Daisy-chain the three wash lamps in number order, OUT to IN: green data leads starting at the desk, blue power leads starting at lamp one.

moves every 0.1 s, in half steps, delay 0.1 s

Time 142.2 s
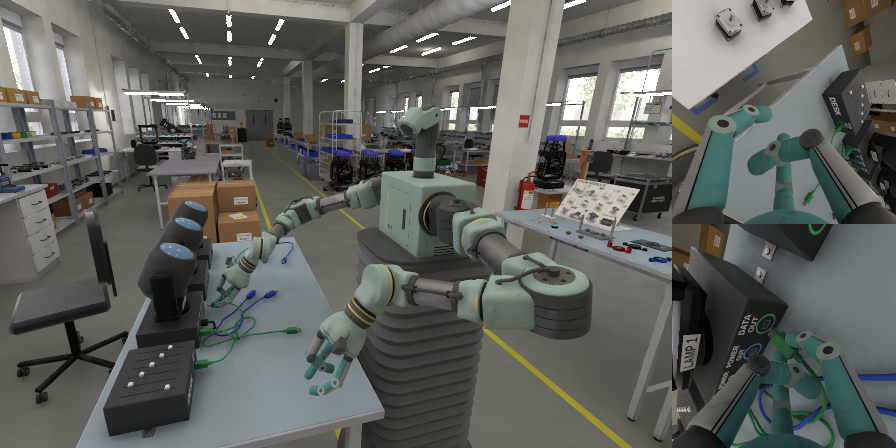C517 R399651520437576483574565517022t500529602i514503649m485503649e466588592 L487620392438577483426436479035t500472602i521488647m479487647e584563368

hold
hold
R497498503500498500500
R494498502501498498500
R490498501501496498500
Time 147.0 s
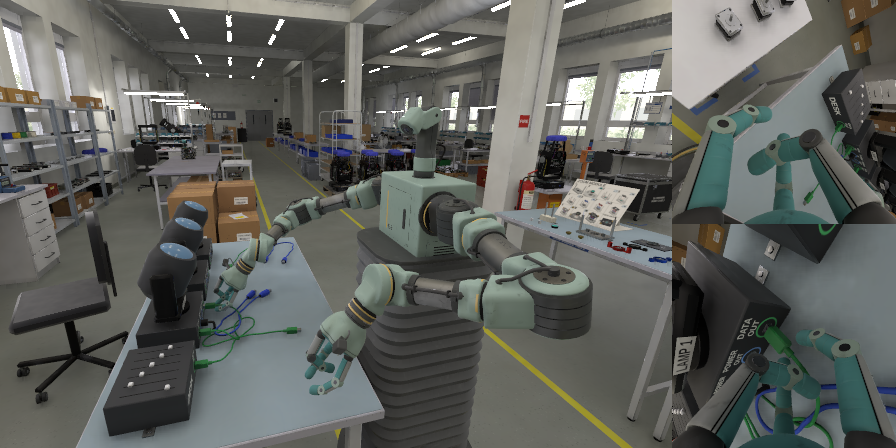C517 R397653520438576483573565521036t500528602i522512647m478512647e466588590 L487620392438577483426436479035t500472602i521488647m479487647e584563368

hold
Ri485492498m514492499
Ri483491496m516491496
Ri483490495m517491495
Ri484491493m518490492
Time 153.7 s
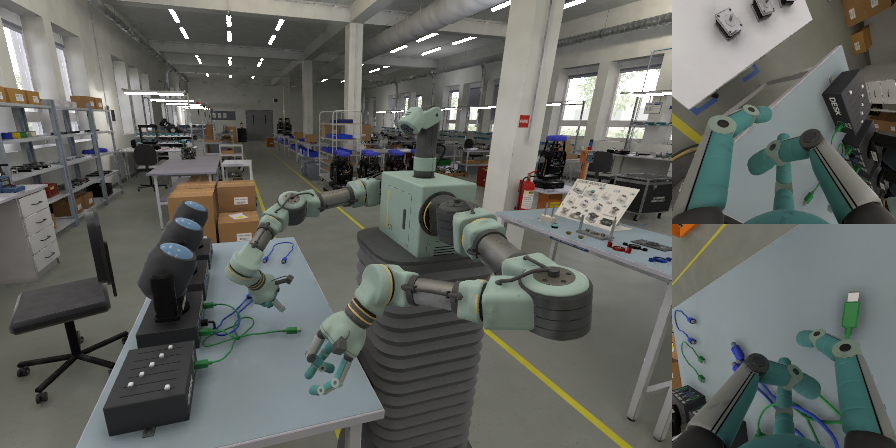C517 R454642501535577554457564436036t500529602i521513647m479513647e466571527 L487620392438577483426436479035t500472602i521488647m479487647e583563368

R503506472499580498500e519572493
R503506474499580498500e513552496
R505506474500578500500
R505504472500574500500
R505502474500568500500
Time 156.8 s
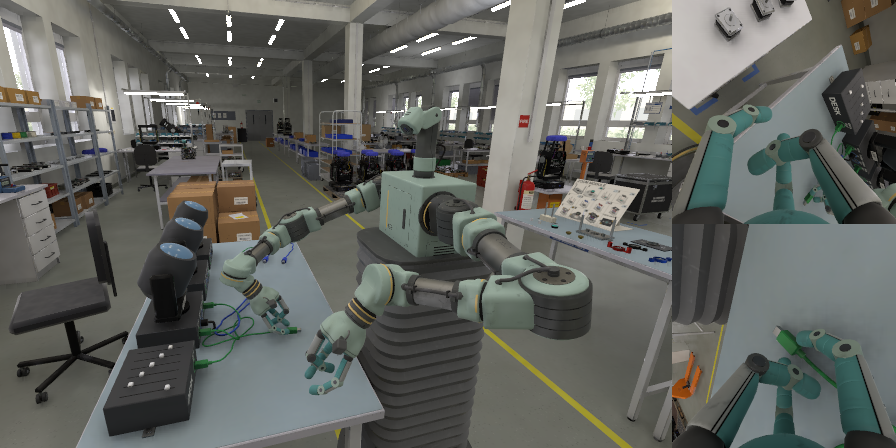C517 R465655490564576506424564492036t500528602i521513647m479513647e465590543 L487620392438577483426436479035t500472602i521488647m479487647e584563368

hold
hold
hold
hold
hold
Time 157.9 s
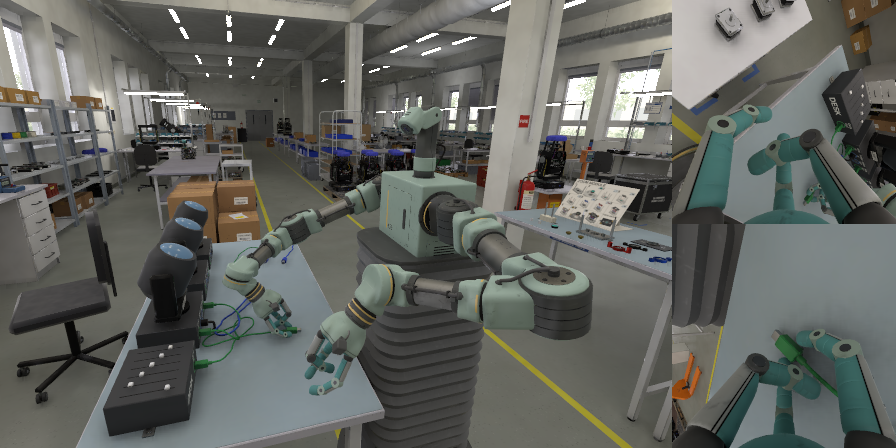C517 R466656490564576506424564492036t500529602i521513647m479513647e466591543 L487620392438577483426436479035t500472602i521488647m479487647e583563368

hold
Ri492495500m508495500
Ri486492499m514492499
Ri486491498m514491498
Ri485491496m515491496
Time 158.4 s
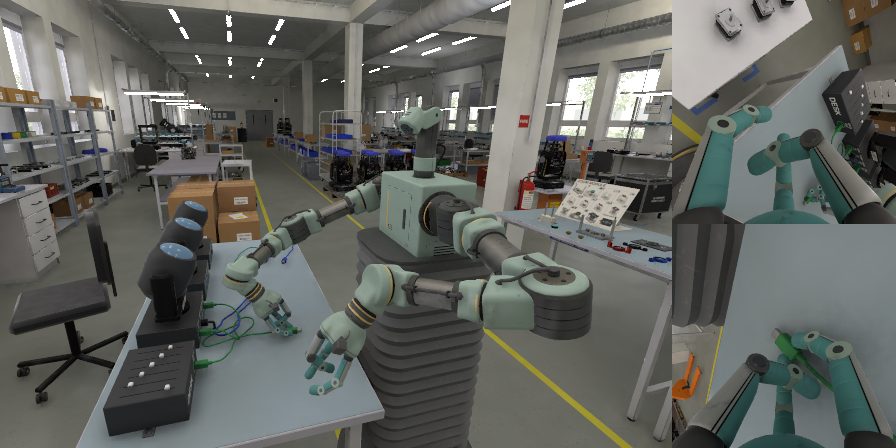C517 R465656490564576506424564492024t500529602i515506648m485506648e466591543 L487620392438577483426436479035t500472602i521488647m479487647e583563368

Ri481491493m518491493
Ri480494492m520494492
Ri481497492m519496492
Rm519498492
hold
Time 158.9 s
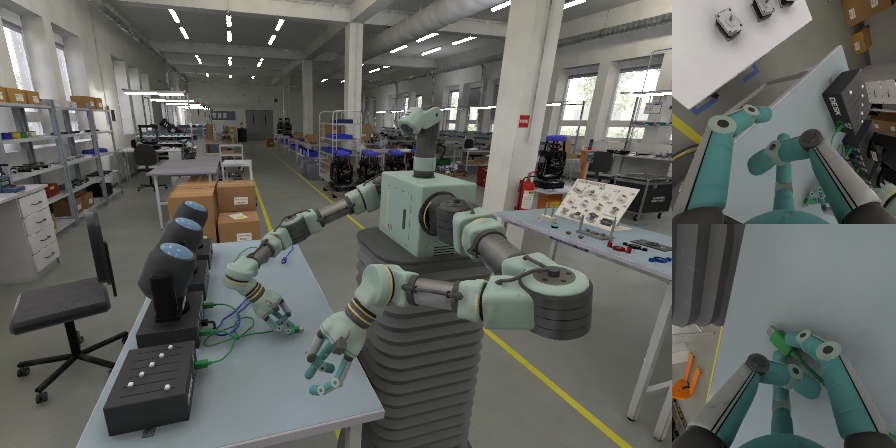C517 R465656490564576506424564492022t500529602i514502649m486502649e466591543 L487620392438577483426436479035t500472602i521488647m479487647e583563368

hold
hold
R503478503
R500458506500496500500
R489440513500482500500
R478434525500464500500
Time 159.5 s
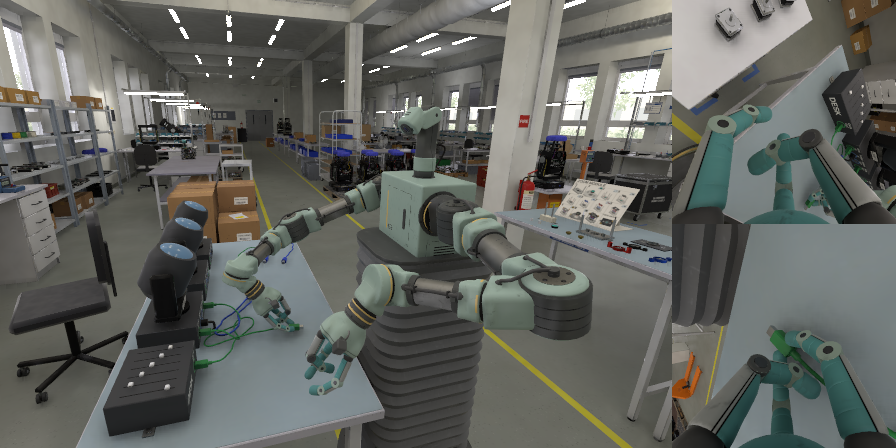C517 R464650491564577509424564489022t500529602i514502649m486502649e464588544 L487620392438577483426436479035t500472602i521488647m479487647e583563368

R466444534502446499500
R459460540502436499500
R456474543502430499500
R454482546500428500500
R455488548500428500500e513480451
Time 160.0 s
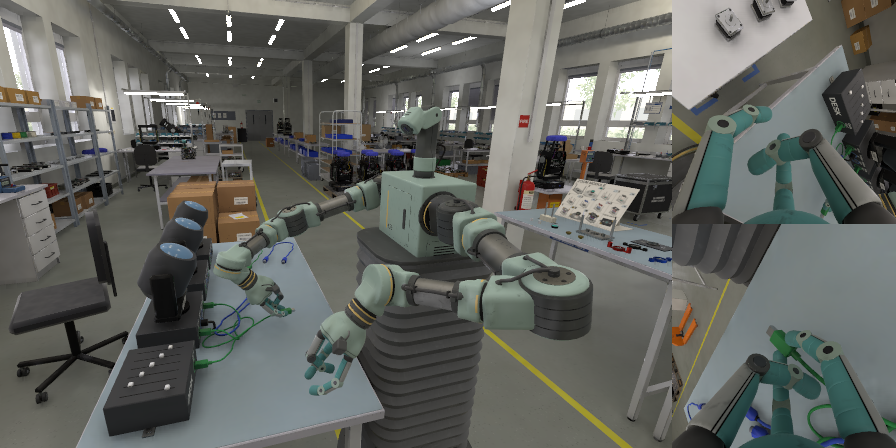C517 R456644499555576533435565460022t500529602i514502649m486502649e465581534 L487620392438577483426436479035t500472602i521488647m479487647e584563368

R455490548500428500500e509480464
R455492548502428499500e506478476
R457494549502428501500e497480490
R457494549502428501500e493480506
R457494549500428500500e489480520
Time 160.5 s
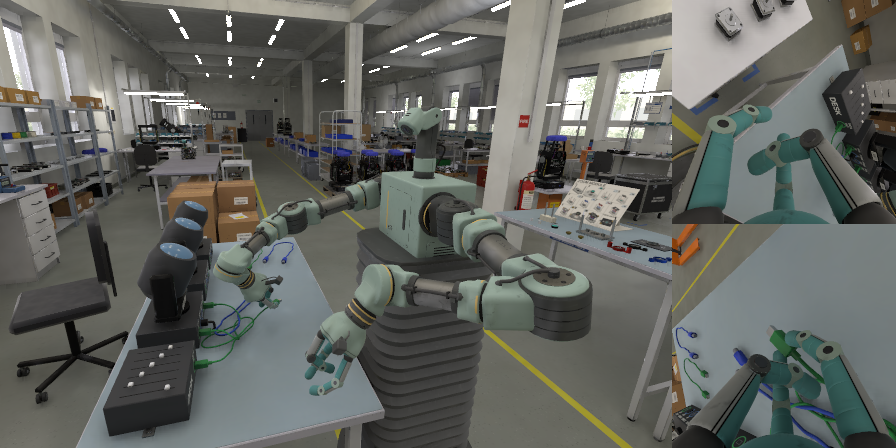C517 R445643509529576558465565433022t500529602i514502649m486502649e465576532 L487620392438577483426436479035t500472602i521488647m479487647e584563368

R456496550500428500500
R457498549500428500500
R457498549502428499500e486498547
R457498549502428499500
R457498549502428501500
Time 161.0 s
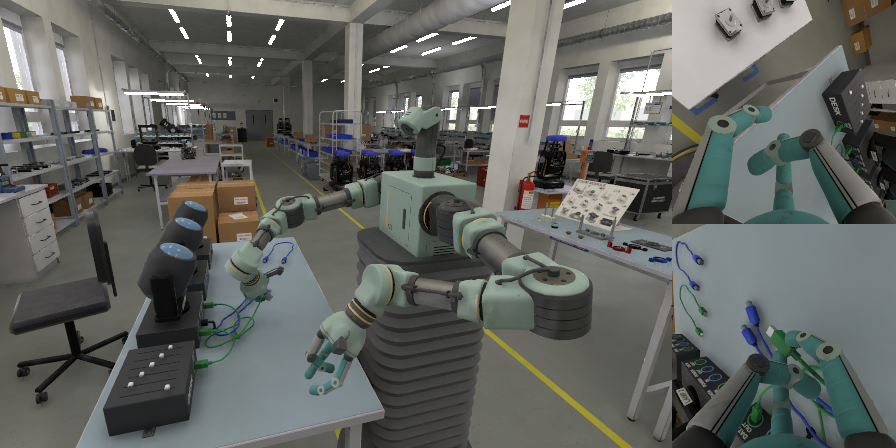C517 R436643518501575566498566425022t500528602i514502649m486502649e461574541 L487620392438577483426436479035t500472602i521488647m479487647e583562368

R458500551501428502500
R458500551500428500500
R458500551500428500500
R456500551500428500500
R457502553501430502500
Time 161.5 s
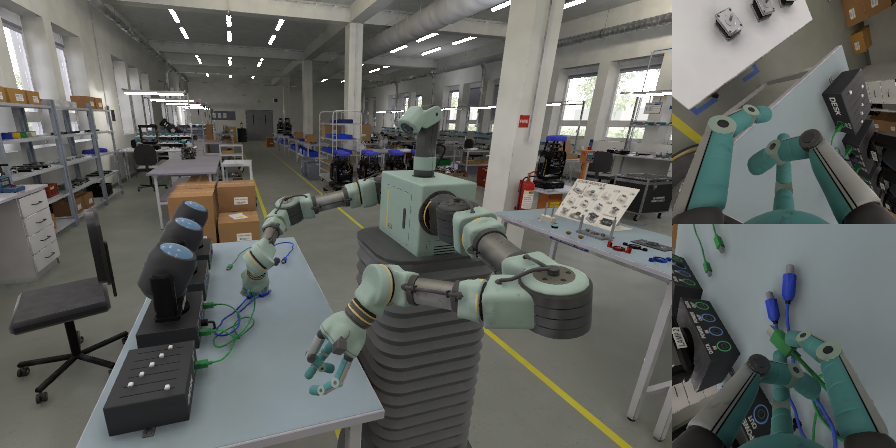C517 R427644528470575558535566433022t500529602i514502649m486502649e460579560 L487620392438577483426436479035t500472602i521488647m479487647e583562368

R457502553501430502500e521564614
R457502553501430502500e526556617
R455504554501428502500e533552620
R453502554501428502500e537536620
R453504554501426502500
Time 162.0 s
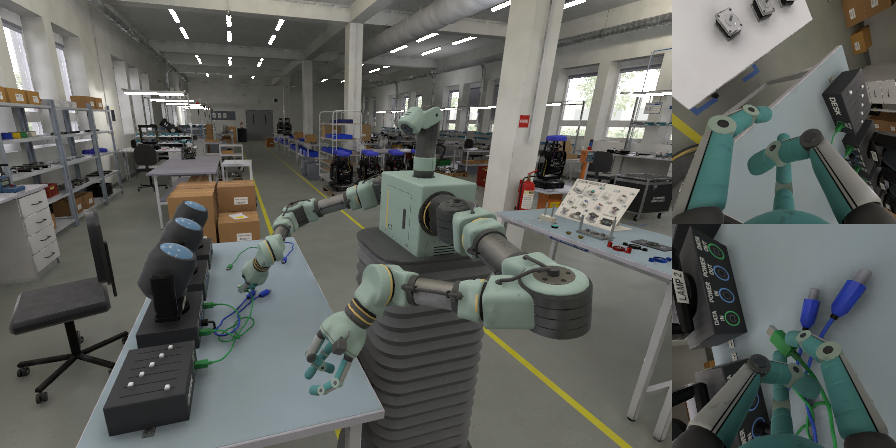C517 R416645538444576534564565460022t500528602i514502649m486502649e465590584 L487620392438577483426436479035t500472602i521488647m479487647e584563368

R451502555501426502500
R450504553501426502500
R448504554501426502500
R446508552501426502500
R443510549501426502500
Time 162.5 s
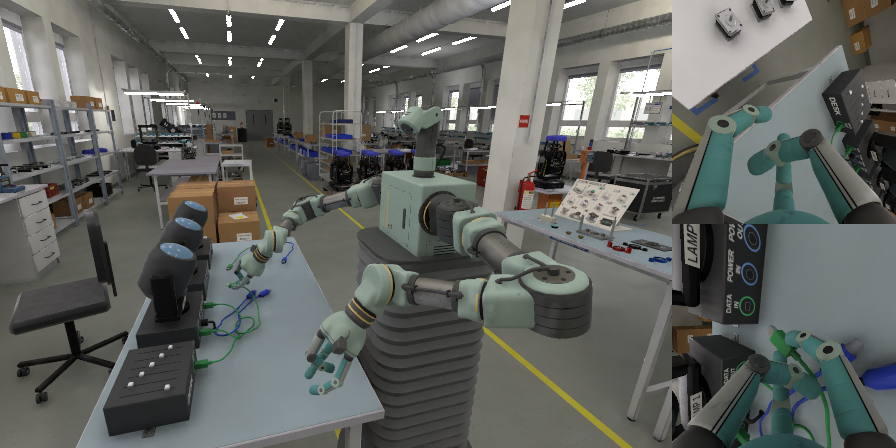C517 R406647547435576506575566492022t500529602i514502649m486502649e473587606 L487620392438577483426436479035t500472602i521488647m479487647e584563368

R434512541501434502500
R430516532501444502500
R436516516499462502500
R449514504
R470508498
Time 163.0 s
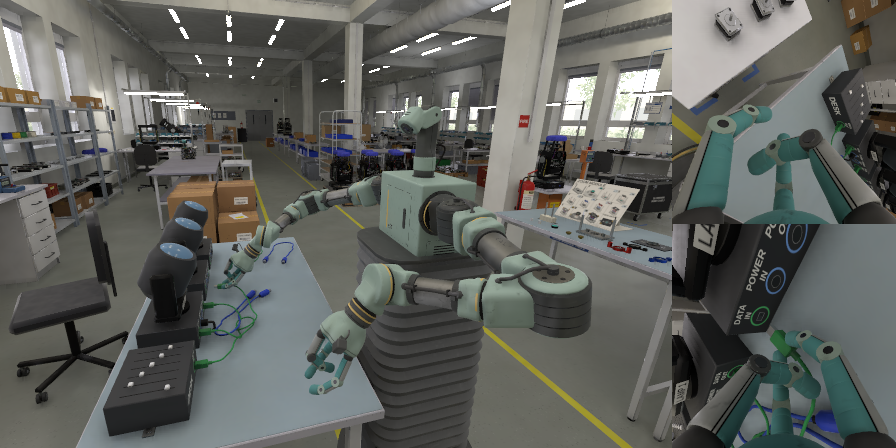C517 R393650552436575483573566519022t500528602i514502649m485502649e475583612 L487620393438577482426436479035t500472602i521488647m479487647e583563368

hold
hold
R502498499
hold
hold
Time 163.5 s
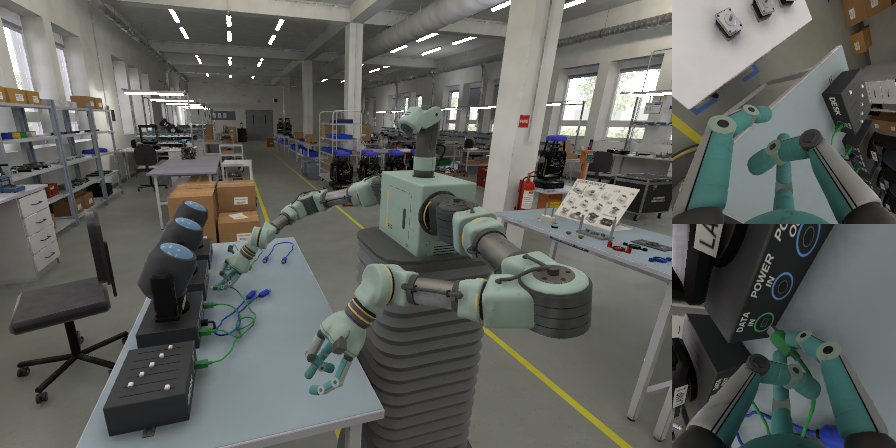C517 R391651552436575482572567519022t500529602i514502649m485502649e474584611 L487620393438577483426436479035t500472602i521488647m479487647e584563368

hold
hold
R502498499
hold
hold
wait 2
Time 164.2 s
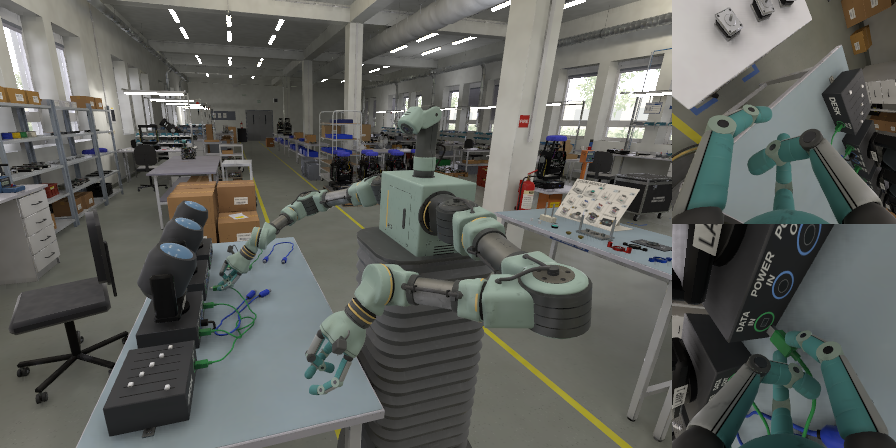C517 R391651551436575482572567519022t500529602i514502649m485502649e474584611 L487620393438577483426436479035t500472602i521488647m479487647e584563368

R498498501502498499500
R494496500501496498500
R489496499501494498500
R487496499501494498500
R490496501
R490496501502498499500
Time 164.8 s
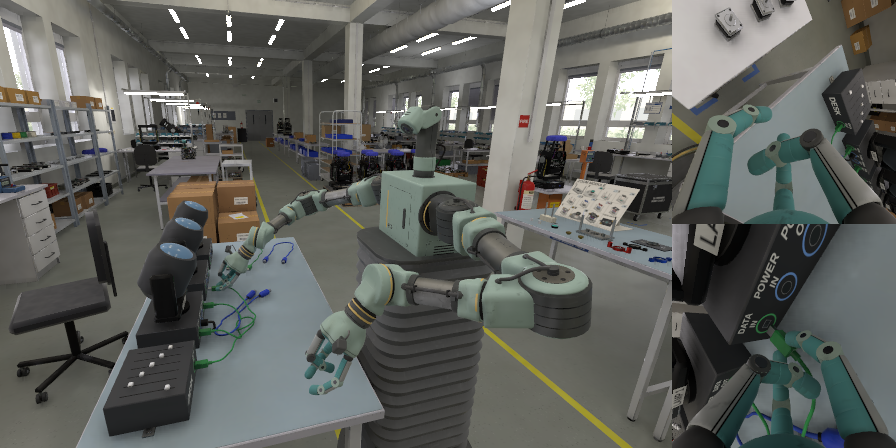C517 R389651551438576481573565522022t500528602i514502649m485502649e473583609 L487620392438577483426436479035t500472602i521488647m479487647e584563368

R492498500
R491498498
R491498496
R489496497
R486496495
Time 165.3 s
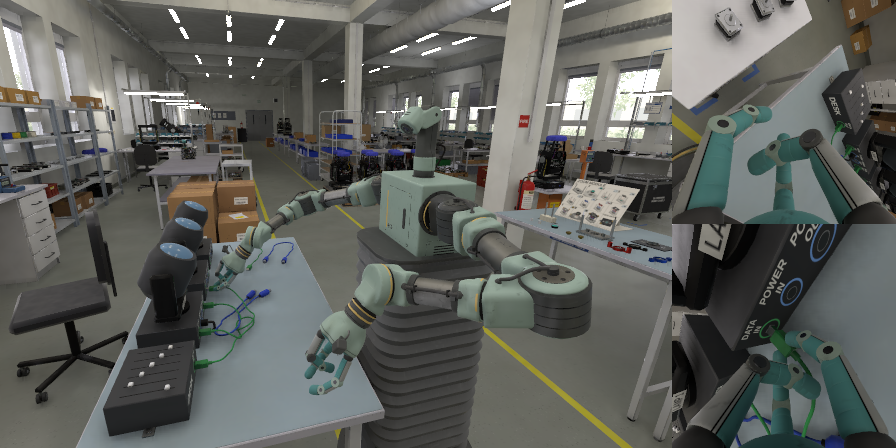C517 R387651551438576482573565523022t500529602i514503649m485502649e472583607 L487620393438577483426436479035t500472602i521488647m479487647e584563368

R484494496
hold
hold
hold
hold
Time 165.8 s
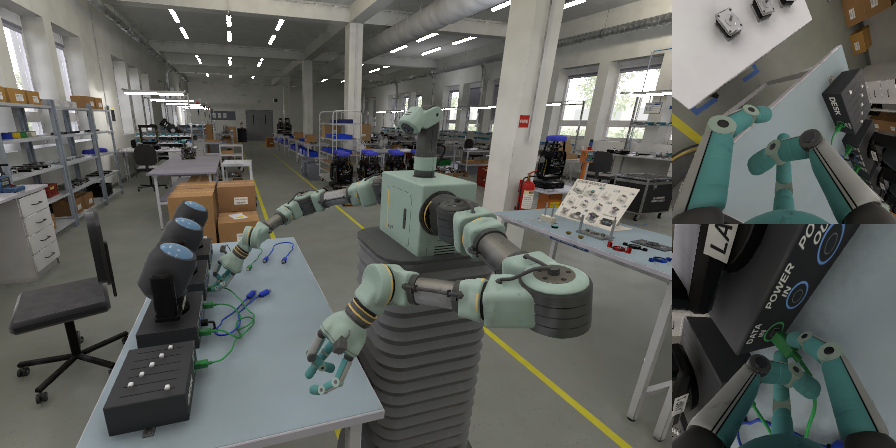C517 R385651550438576482573565523023t500529602i513505649m485504649e471583606 L487620393438577483426436479035t500472602i521488647m479487647e583563368

Ri511506500m489506500
Ri513507500m487507500
Ri512506499m488506499
Ri508505500m491505499
Ri500502499m500503499
Ri497501499m504502499
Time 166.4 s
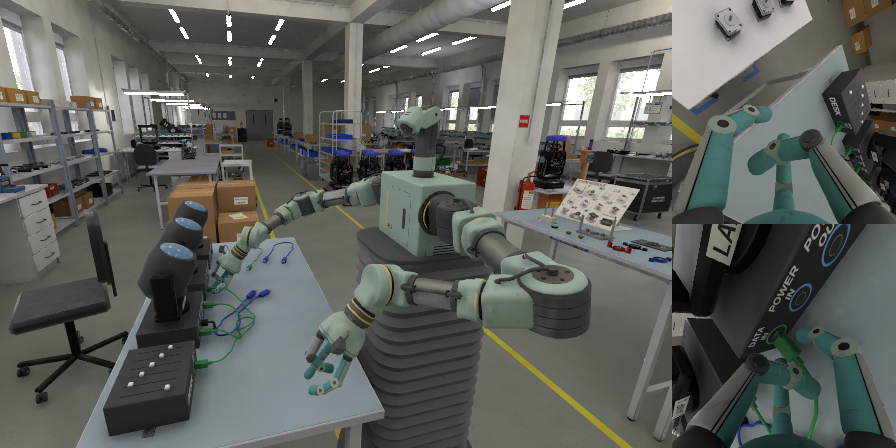C517 R384651550438576482573565523041t500529602i525512648m473510648e471583606 L486620392438577483426436479035t500472602i521488647m479487647e584563368

Ri496500499m505501499
Rm504500499
hold
hold
Rm501500500
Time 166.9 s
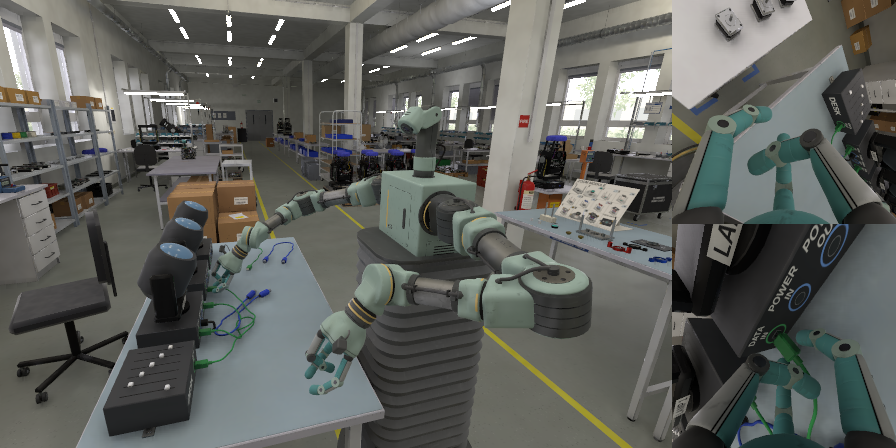C517 R385651550438576482573565523036t500528602i522512647m478512647e471583606 L487620392438577483426436479035t500472602i521488647m479487647e584563368

Ri500500499
hold
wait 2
R507500502500502500500
R513504503
R520506505499504498500
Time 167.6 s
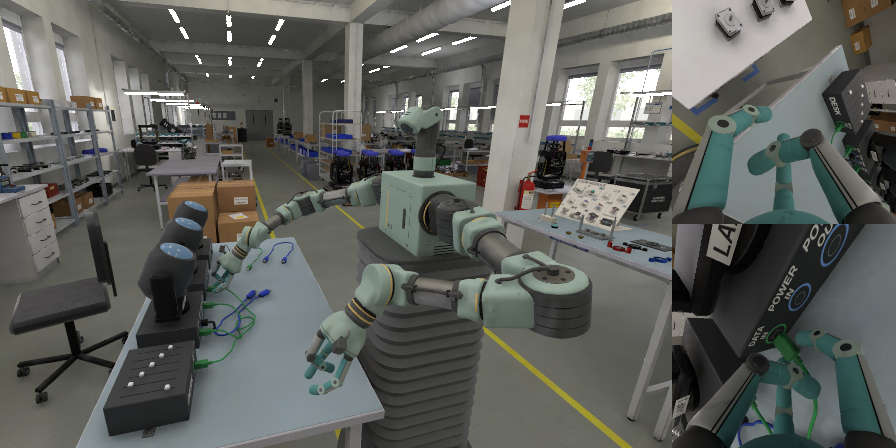C517 R385651550438576482573565522036t500528602i522512646m479512647e471583606 L487620393438577483426436479035t500472602i521488647m479487647e584563368

R522506504
R518504503
hold
hold
hold
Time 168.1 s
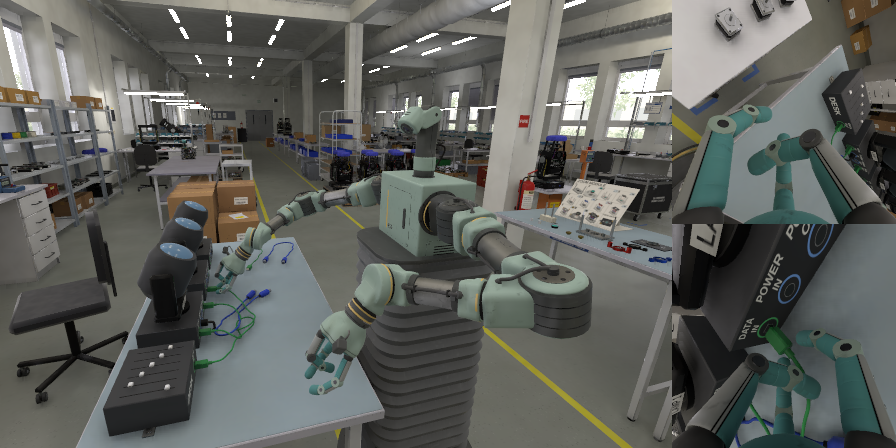C517 R388652550438577483574564521036t500528602i522512646m479512647e472583607 L487620393438577483426436479035t500472602i521488647m479487647e584563368

hold
Ri485492498m515491497
R502496501i484491497m516491496
Ri484491496m517491495
Ri484491494m517490493
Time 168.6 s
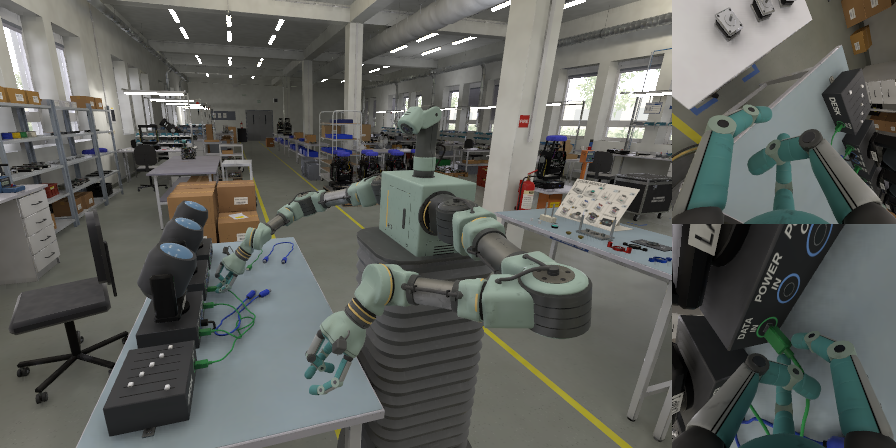C517 R388653550438577483574564521023t500529602i513507646m486507646e472583607 L487620393438577483426436479035t500472602i521488647m479487647e584563368

Ri482491491m518491492
Rm519491491
Ri482493491m519493491
hold
hold
